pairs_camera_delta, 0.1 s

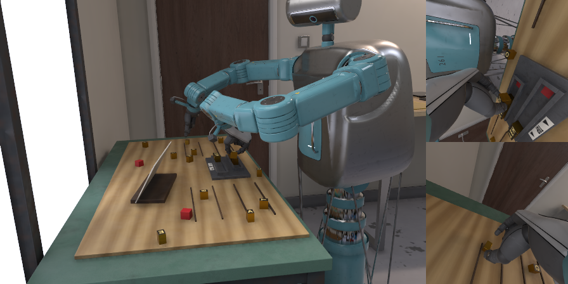R -112 -42 1606, -21 94 27, 14 -24 96, 27, tips 15 18 124, 15 76 125, 6 44 74. L 72 31 1228, -19 61 77, -98 -8 -18, 8, tips 15 -31 124, 16 -63 125, 7 -45 63. Base. Camera 401, -4 -97 -24

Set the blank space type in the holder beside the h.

R: position x=-2 y=+1 z=+4 rotation rx=-0.1 ry=+1.3 rz=+0.8 grip=-1 thumb thumb_x=+0 thumb_y=+0 thumb_z=+0 index index_x=+0 index_y=+0 index_z=+0 middle middle_x=+0 middle_y=+0 middle_z=+0 | L: position x=+3 y=+1 z=+4 rotation rx=+0.1 ry=+0.9 rz=-0.1 grip=-8 thumb thumb_x=+1 thumb_y=-12 thumb_z=-3 index index_x=+2 index_y=+10 index_z=-3 | base forward=+0 left=+0 turn_left=+0.0
